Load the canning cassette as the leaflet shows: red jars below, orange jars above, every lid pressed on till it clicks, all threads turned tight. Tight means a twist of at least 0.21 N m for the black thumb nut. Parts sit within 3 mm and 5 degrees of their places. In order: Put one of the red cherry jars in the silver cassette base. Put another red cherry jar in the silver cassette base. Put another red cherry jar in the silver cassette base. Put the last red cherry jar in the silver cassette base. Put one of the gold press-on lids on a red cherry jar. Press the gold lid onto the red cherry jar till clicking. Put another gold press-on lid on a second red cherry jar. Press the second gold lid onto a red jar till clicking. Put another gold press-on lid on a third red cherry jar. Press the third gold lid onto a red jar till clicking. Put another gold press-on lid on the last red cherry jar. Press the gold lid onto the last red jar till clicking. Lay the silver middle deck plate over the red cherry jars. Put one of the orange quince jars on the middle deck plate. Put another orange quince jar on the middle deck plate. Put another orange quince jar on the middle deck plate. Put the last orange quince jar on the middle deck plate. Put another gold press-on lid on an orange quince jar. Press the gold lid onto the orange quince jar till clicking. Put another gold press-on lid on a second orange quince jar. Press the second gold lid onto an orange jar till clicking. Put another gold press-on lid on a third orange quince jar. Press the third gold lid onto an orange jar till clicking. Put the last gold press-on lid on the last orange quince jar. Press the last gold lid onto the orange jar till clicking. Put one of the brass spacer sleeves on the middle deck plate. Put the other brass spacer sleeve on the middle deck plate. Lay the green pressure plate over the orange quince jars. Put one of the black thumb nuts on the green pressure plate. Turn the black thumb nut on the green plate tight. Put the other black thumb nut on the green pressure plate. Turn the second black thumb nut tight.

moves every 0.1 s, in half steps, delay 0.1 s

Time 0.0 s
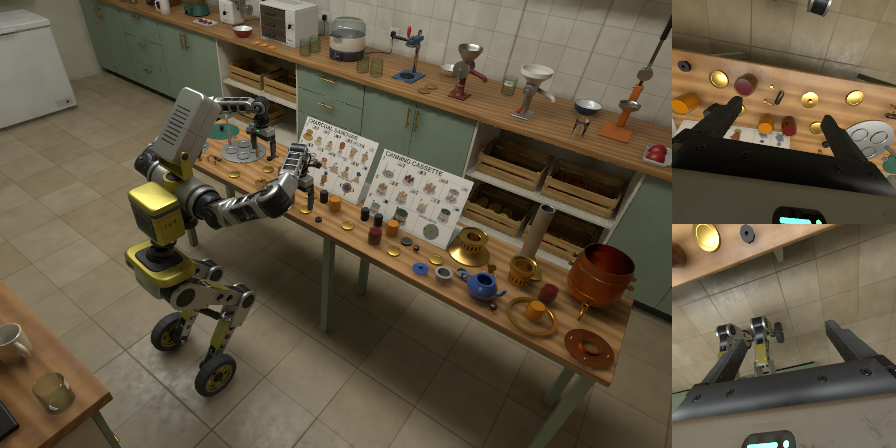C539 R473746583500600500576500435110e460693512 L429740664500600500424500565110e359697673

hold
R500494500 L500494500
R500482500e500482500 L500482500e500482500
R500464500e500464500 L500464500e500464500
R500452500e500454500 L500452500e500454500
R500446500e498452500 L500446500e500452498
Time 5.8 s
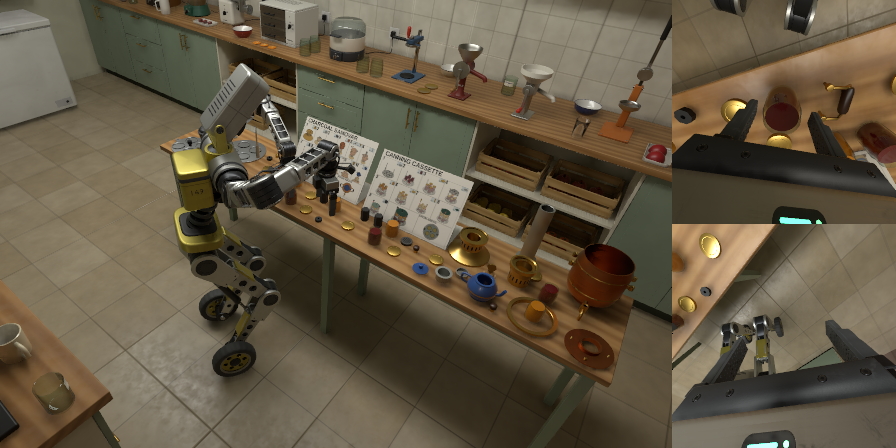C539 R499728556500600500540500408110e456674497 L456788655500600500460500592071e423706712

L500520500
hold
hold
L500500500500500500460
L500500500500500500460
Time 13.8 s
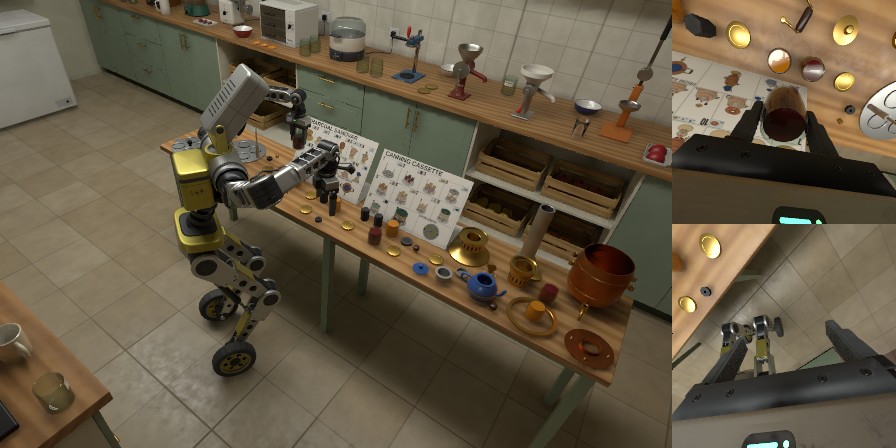C539 R499728556500600500540500408110e456674497 L464745710500600499415500553057e393694723

L470482606502472500500e465506507
L464486603502470500500e465510507
L455490598502470500500e463510507
L447496595502470500500
L439502591500468500500
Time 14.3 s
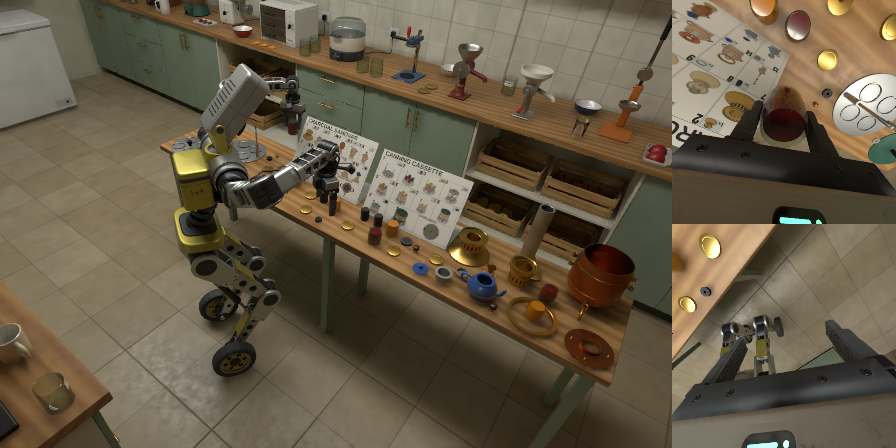C539 R499728556500600500540500408110e456675497 L453742738500600500404500528057e383697724

L434510586500468500500
L426516580502470500500
L419520573502472500500
L414524564500472500500
L412528558500472500500
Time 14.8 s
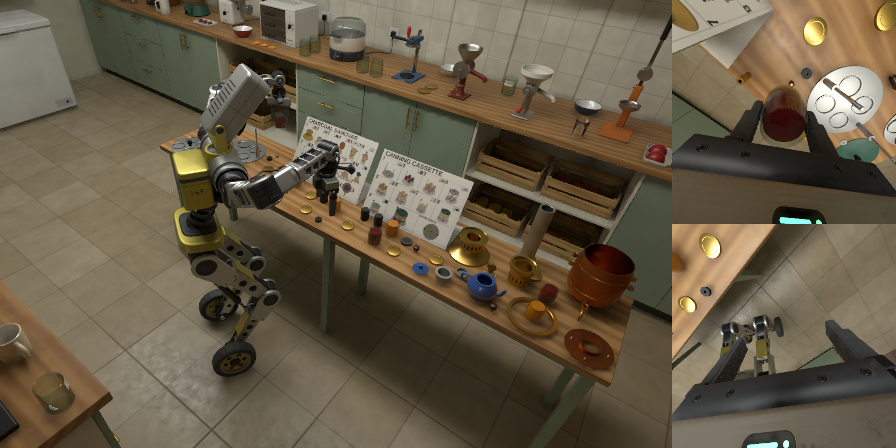C539 R499728556500600500540500408110e456675497 L433747759501600500400501500057e370704725

L411530552500472500500
L407532548500474502500
L407534546500474502500
L407536546502474500500
L407536546502474500500
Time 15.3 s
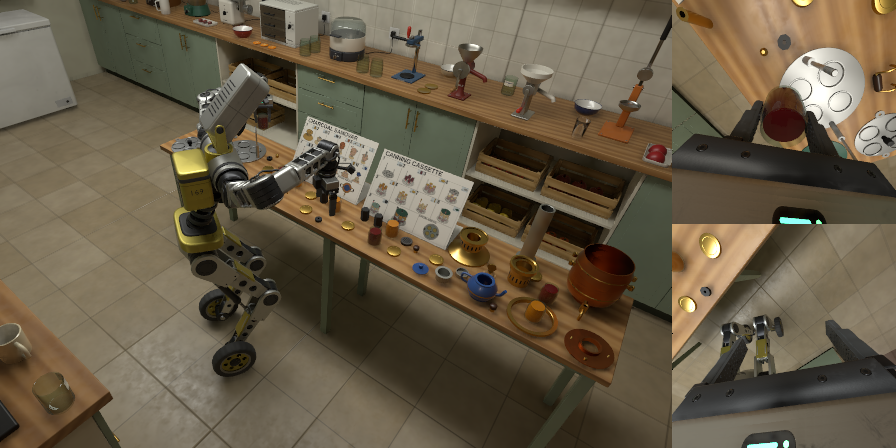C539 R499728556500600500540500408110e456675497 L408756772500600500403500475057e356713723

L405536545500476500500
L410538544500476500500
L416540542500476500500
L435538532500482502500
L456532520502488502500
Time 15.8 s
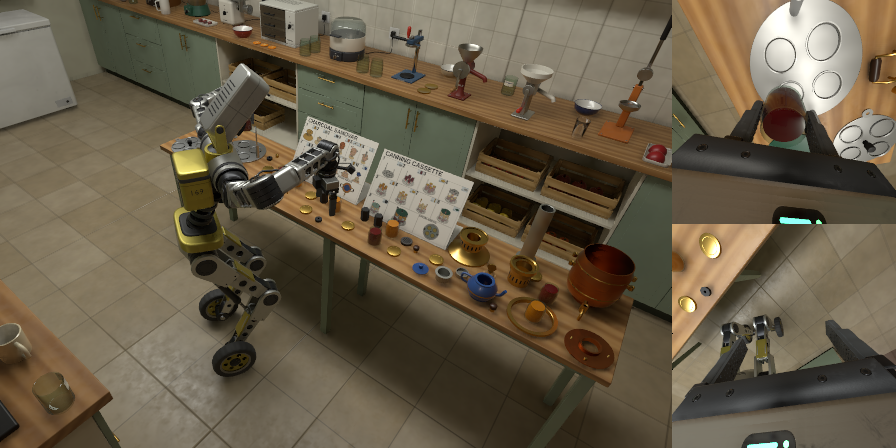C539 R499728556500600500540500408110e456675497 L386767783500600499411500455057e350717721

L481516510
L494504503
hold
hold
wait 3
L498520496
